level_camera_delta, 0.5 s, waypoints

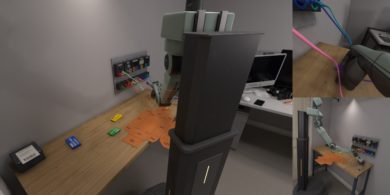R 72 692 1402, -35 89 28, 63 0 78, 4, tips 23 38 128, 24 72 131, 8 52 82, -14 49 73. Base. Camera 689, 0 45 89, 100 0 0

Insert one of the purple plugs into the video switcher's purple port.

R519465497499500499496t502528484i505472482m500501495r500502495 B500500500
